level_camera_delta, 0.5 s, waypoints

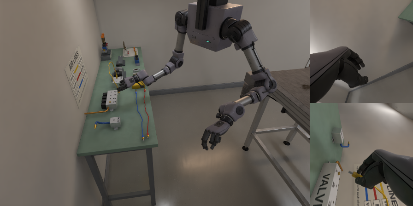R -301 767 1191, -90 44 -8, -11 -38 -92, 9, tips 15 30 125, 21 54 125, 5 54 125, -12 43 55, -28 40 51. L 235 716 582, -23 82 -52, 83 44 34, 30, tips 15 -25 125, 22 -69 125, 5 -70 125, -11 -40 66, -27 -38 59. Base. Camera 904, -2 60 80, 100 4 0

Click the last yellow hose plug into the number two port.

R461511508531478530491t502516495i499491497m500493496r500500500l500499501 L500500500500500500501t500500500i500500500m500500500r500500500l500500500 B500500500
